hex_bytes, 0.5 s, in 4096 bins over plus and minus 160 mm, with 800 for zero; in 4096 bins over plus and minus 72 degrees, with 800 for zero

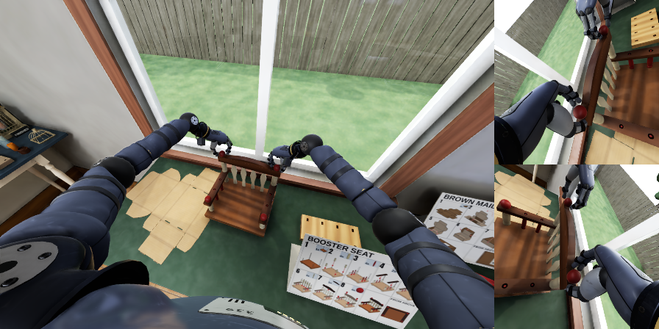R 135 583 486, 0 100 0, -69 0 73, 37, tips 15 20 125, 23 73 126, 6 73 125, -10 40 66, -21 39 60. L -122 580 575, 0 100 0, -92 0 -39, 37, tips 15 -21 124, 23 -73 126, 6 -73 125, -10 -40 66, -21 -39 60. Base. Head 14 49. Camera 877, 0 76 65, 100 0 0

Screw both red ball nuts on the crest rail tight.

800800800800800800B628018507FF8007B18008007BD7FF8008008008008008007FC7FE81C800801814B637FE7BC7FF7FB85A7FE800837804800800800800800800800800800800800
